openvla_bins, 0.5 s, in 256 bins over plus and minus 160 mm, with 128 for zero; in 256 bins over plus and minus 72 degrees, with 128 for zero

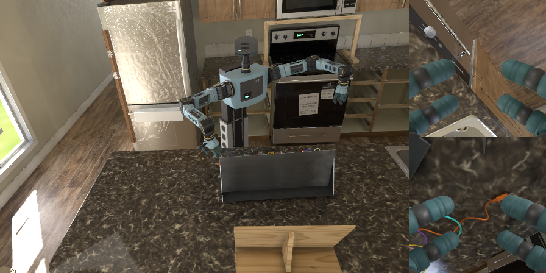R 50 106 1662, 18 76 62, -66 -37 65, 36, tips 19 -26 111, 19 26 110, -19 25 111, -19 -26 110. L 877 -215 1913, 8 84 54, 62 -46 63, 35, tips 19 26 110, 19 -26 110, -19 -25 110, -19 26 111. Base. Camera 1146, -8 -84 -54

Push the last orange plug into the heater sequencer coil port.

128 138 160 118 58 83 82 128 128 128 128 128 128 128 128 128 128 128 128 128 128 128 128 128 128 80 128 128 128 128 128 128 128 128 128 128 128 128 128 128 128
